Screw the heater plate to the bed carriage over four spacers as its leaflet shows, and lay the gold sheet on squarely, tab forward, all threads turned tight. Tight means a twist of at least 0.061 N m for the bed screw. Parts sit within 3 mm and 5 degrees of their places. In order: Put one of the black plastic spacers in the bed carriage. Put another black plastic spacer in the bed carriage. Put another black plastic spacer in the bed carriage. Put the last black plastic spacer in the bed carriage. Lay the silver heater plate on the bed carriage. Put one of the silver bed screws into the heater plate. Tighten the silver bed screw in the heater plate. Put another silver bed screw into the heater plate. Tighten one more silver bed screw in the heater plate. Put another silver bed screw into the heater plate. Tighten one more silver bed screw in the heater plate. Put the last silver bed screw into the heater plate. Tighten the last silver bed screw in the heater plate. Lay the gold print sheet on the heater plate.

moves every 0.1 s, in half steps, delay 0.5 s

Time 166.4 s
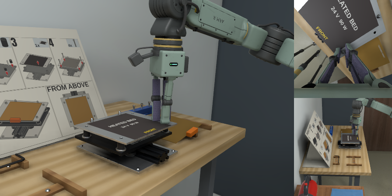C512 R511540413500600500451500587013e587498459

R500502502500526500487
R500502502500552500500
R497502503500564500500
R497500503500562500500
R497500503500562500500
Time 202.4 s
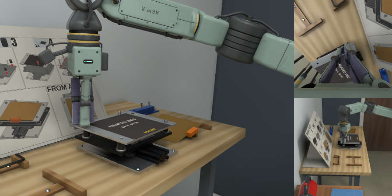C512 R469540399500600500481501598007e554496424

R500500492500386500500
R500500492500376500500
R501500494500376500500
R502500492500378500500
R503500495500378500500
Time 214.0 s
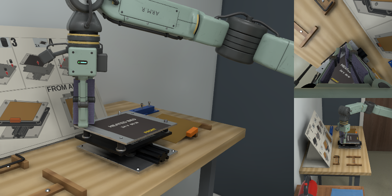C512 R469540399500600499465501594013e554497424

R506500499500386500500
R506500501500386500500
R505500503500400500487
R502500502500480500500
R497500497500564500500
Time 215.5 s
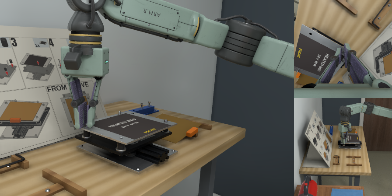C512 R470540398501600500404501528007e554498425

R496500501500562502500
R497500503500560500500
R497500503500562500500
R497500503502562500500
R497500503502560500500
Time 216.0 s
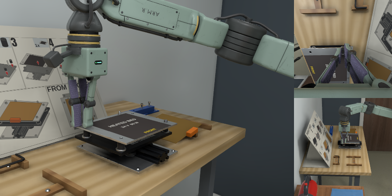C512 R469540399501600500430501572007e554497424

R497500503500562502500e499504504
R497500503500562502500
R499500504500562502500
R499500504502562500500
R501500504500562500500
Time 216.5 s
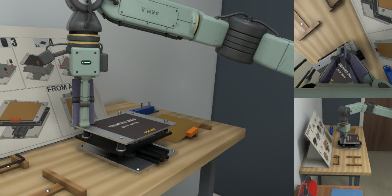C512 R469540399501600500480500598007e554496424

R501500504500562500500
R502500502500558500500
R502500502500536500500
hold
R500500500
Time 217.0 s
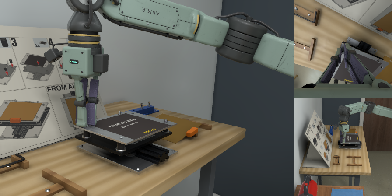C512 R469540400500600500535500594007e554496425

hold
R500500500500492500510
R498500498500456500506
R499500496500416498500
R499500494500396498500
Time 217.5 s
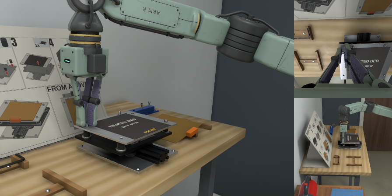C512 R469540401500600500564500577007e555496425

R499500494500390500500
R499500494500390500500
R501500494500390500500
R501500494500390500500
R503500497500392500500
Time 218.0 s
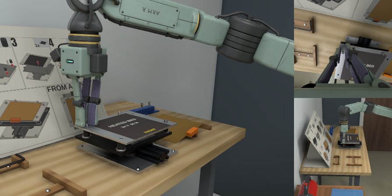C512 R469540400501600500528500596013e554497424

R505500495500392500500
R505500497500390500500
R506500499500390500500
R506500499500398500500
R504500499500436500500
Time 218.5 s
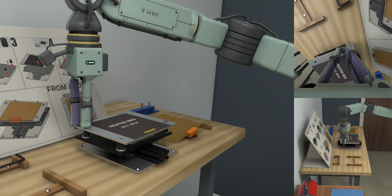C512 R469540399500600500435500576013e553498424

R500500500500476500500
hold
hold
R500502500500528500487
R498500500500554500500
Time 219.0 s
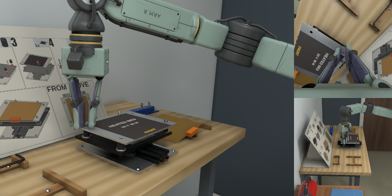C512 R470540398500600500400500491013e554499426

R496500501500564500500
R496500501500566500500
R496500501500564500500
R496500501500562500500
R500500500500498500500
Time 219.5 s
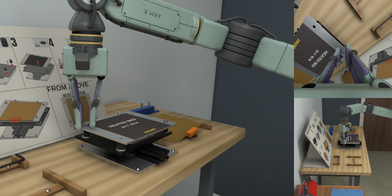C512 R470541398500600500400500499011e554499426

hold
hold
hold
hold
R498500500500510500500
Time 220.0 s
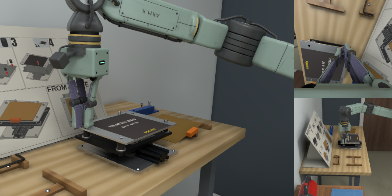C512 R469540398501600500414501551007e554498425

R498500500500522500500
R498500500500528502500
R498500500500526502500
R498500500500520500500
R498500500500514500500
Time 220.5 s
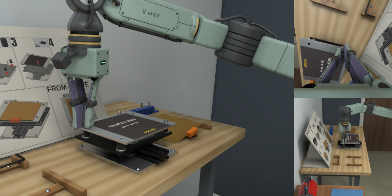C512 R470540398501600500409501542007e554498425

R498500500500510500500
R498500500500510500500
R498500500500510500500
R500500500500508502500
R500500500500508502500
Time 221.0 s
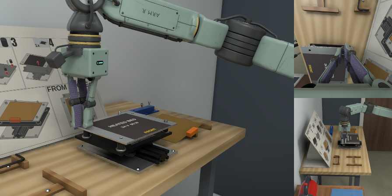C512 R469540398500600500419500559007e554498425

R498500500500510500500
R498500500500510498500
R500500500500510500500
R500500500500510502500
R500500500500510500500
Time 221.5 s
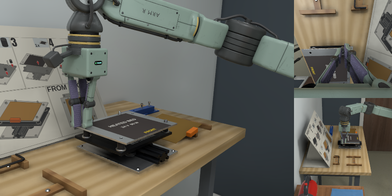C512 R469540398500600500424500565007e554498425

R498500500500516500500
R498500502500524500500
R500500502500530500500
R500500502500534500500
R500500502500536500500
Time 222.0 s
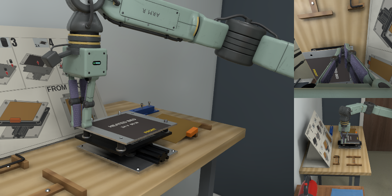C512 R469540399500600500430500571007e554498425

R500500502500536500500
R500500502500534500500
R500500502500534500500
R500500502500534500500
R500500502500534500500
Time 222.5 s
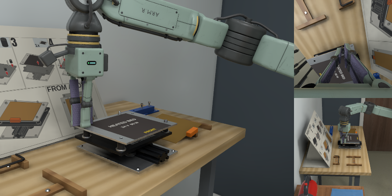C512 R469540399500600500452500588007e554498424

R500500502500534500500
R500500502500534500500
R500500502500536500500
R500500502502534500500
R500500502502534500500
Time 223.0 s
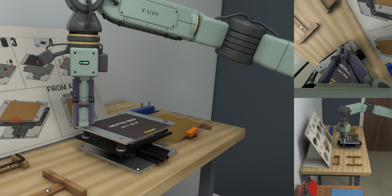C512 R469540399500600500482501598007e554497424

R500500502500534500500
R500500502500522500500
R500500500500508500500
hold
hold
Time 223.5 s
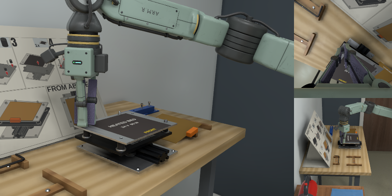C512 R469540400500600500516500599007e554496424

R500498498500458500510
R499498496500414500506
R501500494500394500500
R501500494500394500500
R503500495500394500500
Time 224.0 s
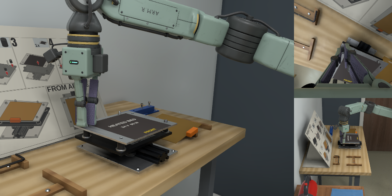C512 R469540400500600500523500597007e554496424

R503500495500396498500
R505502497500394498500
R505500497500394500500
R506500499500394500500
R506500499500400500500
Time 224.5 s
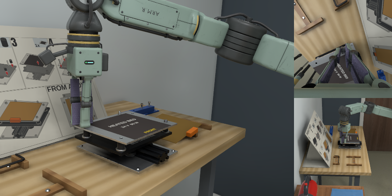C512 R469540399500600500439500579013e554497424

R504500499500436500500
R500500500
hold
R500500500500500500500
hold
